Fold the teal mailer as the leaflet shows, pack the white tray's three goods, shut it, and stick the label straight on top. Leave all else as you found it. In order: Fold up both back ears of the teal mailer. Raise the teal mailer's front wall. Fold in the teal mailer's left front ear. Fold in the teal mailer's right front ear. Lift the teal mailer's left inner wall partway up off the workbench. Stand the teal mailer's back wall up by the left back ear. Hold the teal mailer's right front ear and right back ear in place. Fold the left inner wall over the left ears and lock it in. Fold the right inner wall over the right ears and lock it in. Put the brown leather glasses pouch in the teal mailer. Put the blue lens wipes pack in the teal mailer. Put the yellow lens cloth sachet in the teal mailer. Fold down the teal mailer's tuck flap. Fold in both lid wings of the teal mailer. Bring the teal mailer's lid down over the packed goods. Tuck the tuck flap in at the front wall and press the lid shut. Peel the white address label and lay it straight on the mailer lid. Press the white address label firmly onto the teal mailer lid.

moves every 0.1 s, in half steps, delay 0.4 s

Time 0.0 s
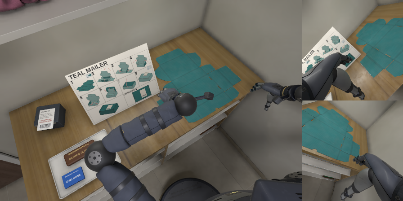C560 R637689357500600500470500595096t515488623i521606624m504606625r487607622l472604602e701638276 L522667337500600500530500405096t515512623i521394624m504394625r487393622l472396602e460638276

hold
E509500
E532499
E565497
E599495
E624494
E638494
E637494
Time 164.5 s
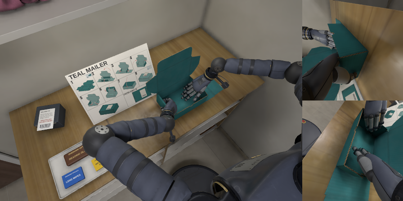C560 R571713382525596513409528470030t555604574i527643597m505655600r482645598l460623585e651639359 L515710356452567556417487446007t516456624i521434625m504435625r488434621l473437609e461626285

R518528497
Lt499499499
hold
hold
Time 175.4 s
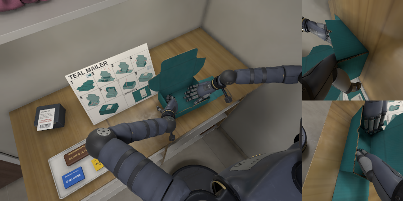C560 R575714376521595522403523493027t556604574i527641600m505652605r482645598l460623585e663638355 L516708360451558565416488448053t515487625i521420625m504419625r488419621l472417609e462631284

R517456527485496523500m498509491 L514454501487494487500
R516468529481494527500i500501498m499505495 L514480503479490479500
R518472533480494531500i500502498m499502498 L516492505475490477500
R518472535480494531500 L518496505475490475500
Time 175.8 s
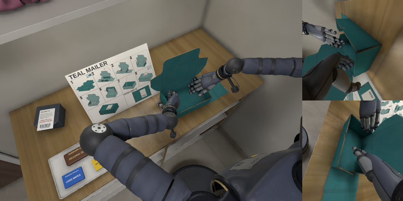C560 R578698380520596520403522492025t556604574i527643598m506646610r482645598l460623585e666631355 L518695360452557566415488448053t515487625i521420625m504419625r488419621l472417609e460623284

R518472533480494531500i500501498m500501499 L522496505475490475500
R515478527485496525500i501502498 L522498505475490475500
R509490515493498514500 L522500505475490475500e517468517
Ri500501498 L520500503475490475500e523468519
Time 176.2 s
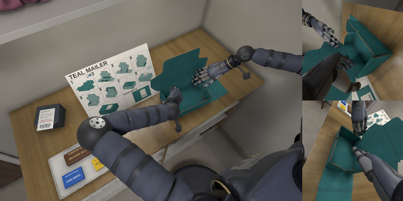C560 R581690386498600506401499486029t556604574i526643598m504653603r482645598l460623585e673631351 L521691360458574553417492444053t515487625i521420625m504419625r488419621l472417609e461614285

Ri500502498 L522500503475490475500e523468519
L522500503475490475500e521476517
Ri500501498 L522500505475490475500e517486515
Ri500502498 L520502505475490475500e513496513
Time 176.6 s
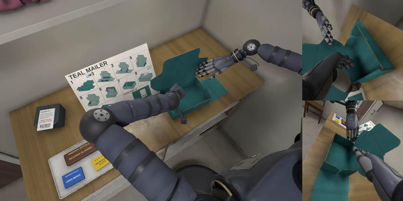C560 R583686390483598497403483484030t556604574i527644597m504653602r482645598l460623585e675634349 L527691361470589535421497439053t515487625i521420625m504419625r488419621l472417609e465608289

L520502505477488475500e506510508
Ri500501498 L518502503481490479500e498522504
Ri500502498
hold
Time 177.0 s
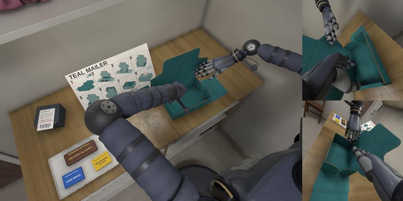C560 R583686390483599497403483484029t556604574i527643598m504653602r482645598l460623585e675634349 L532691361486598516425500433053t515487625i521420625m504419625r488419621l472417609e469602292

Ri500501498
Ri500502498 L500500498498500500500
hold
Ri500501498
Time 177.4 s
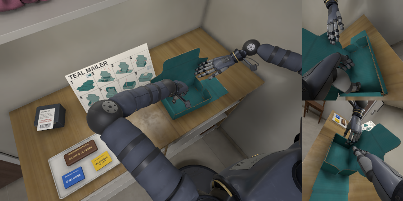C560 R583686390483599497403483484029t556604574i526643598m504653602r482645598l460623585e675634349 L535692361497600505429501430053t515487625i521420625m504419625r488419621l472417609e470605294

Ri501502498
Rt502499500i500499501m500499501
Rt517484510i497493508m499481515r500493506l500499501
Rt522455528i492479518m499434523r502459522l502482514
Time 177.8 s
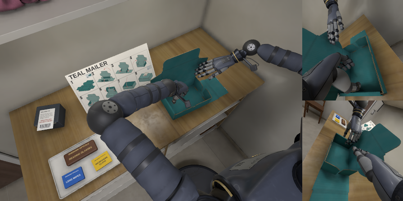C560 R583686390483599497403483484030t556604574i526644597m504653602r482645598l460623585e675634349 L535692361497600504429501430053t515487625i521420625m504419625r488419621l472417609e469605294

Rt503426544i490471520m501400494r505413509l510444517
Rt462409542i492472516m503412458r507405467l517421489
Rt441422524i497482509m500453451r506437447l515436463
Ri497494502m500489475l513470461
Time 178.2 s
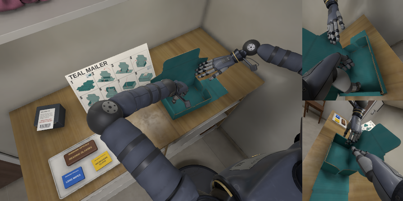C560 R583686390483599497403483484028t565597578i525638604m504643611r482641601l460622586e675634349 L535692361497600504429501430053t515487625i521420625m504419625r488419621l472417609e469605294

Rt475478497m501499492l506497479
Rt490492498m501500497l502500493
R496504492498502506500t496508500i500493501l501501496 L502512500
R489510475497508520500t498515500i500488501 L506534502
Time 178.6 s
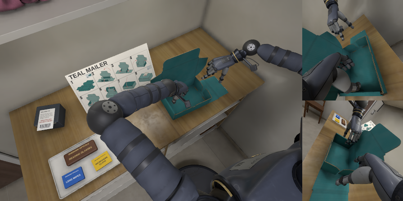C560 R583686390483599497403483484058t532501626i516605624m505544579r490540574l476540573e675634349 L535692361497600504429501430053t515487625i521420625m504419625r488419621l472417609e469605294

R484516465498512530500t499513501i500489500l500500499 L510552503
R486520465498514532500t500509501 L512558503500502500500
R486522469496514530500t500503499i500494490 L512558503
R487524477497510524500i501489482 L510558503e515538517
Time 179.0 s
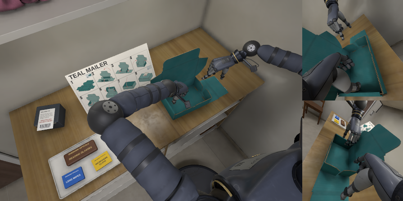C560 R582687389480598497403479486065t515491624i515598626m506544575r490540566l479539560e676635349 L535694361497600504429501430053t515487625i521420625m504419625r488419621l472417609e470606294

R489526483499506516500t500504494i501490483 L506550502e513532515
R491528489500504508500t500509487i500497492 L504534502e508522508
R492528494t501511483i500499497e494512502 L500522500e504516502
R494528498t501512493i501495498m500500499r500500499l500500499e496502504 L500516498e502512500
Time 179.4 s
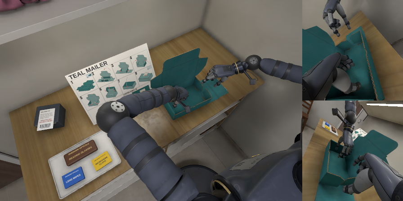C560 R578691382458591498409458496046t515504625i515585621m506544575r490540566l479539560e682641342 L538706362497600504428500430053t515487625i521420625m504419625r488419621l472417609e472614298

R494528502t499496504i500499499r501500500e490514501 L500514500
R494532502t500500499r500500501e488524499 L500514500
R498528502t499503497i500497500r500500499e490518499 L498518498
R498514502t500515493i501489497m500500497r500500497l501500498 Lt500498500
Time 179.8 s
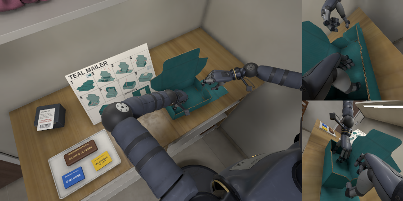C560 R576697380453588499412453498032t516514611i516578608m506544575r490540566l479539560e682645340 L539713362497600504428501430053t515487625i521420625m504419625r488419621l472417609e474619300

Rt500500497i500501500m500500501r499500500l501500500 Lt501497500
Rt500497497m500500501r500500501
R500502502
R494502504l500500501 Lt501496500
